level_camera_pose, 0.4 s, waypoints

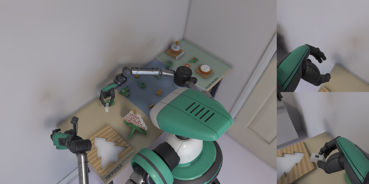R -179 1075 775, -4 79 -62, -100 -1 6, 11, tips 15 34 124, 23 59 125, 5 59 125, -10 43 56, -22 42 51. L -345 952 526, -9 70 70, 99 0 13, 40, tips 15 -19 124, 24 -74 125, 7 -74 125, -10 -40 66, -21 -39 60. Base. Camera 1235, 0 78 63, 100 0 0
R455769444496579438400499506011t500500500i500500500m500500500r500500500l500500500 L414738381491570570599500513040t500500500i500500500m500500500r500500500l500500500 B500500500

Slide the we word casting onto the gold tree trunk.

R472756436524578443408500461000t501521492i499490496m500489495l501500500
